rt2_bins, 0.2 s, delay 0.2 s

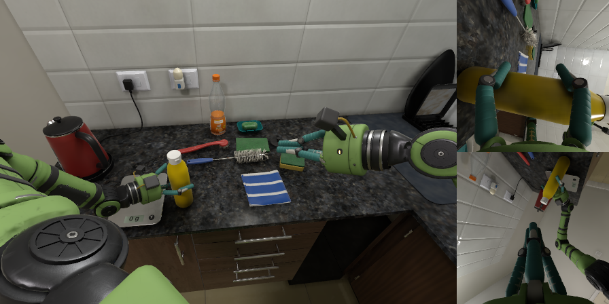R 445 173 1160, -3 90 -43, -44 -40 -80, 2. L 379 454 927, 95 -26 -20, 30 44 85, 83. Camera 116 54 1441, 58 47 -66, 63 -78 0

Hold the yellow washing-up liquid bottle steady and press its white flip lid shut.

0 128 128 128 128 128 128 255 128 128 128 128 128 128 103
